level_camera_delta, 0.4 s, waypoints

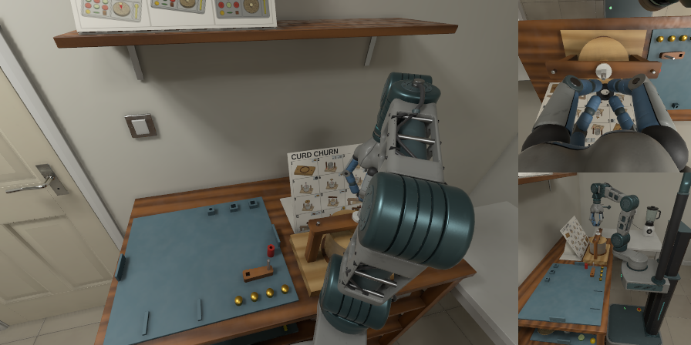R 280 414 447, 0 100 0, -83 0 55, 25, tips 0 -19 158, 20 0 157, 0 24 158, -23 0 157. Base. Head -13 38. Camera 708, 0 62 79, 100 0 0

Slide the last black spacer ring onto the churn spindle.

R500510505500500500485t500506497i492500497m500492497r508500496 B500500500 E501500
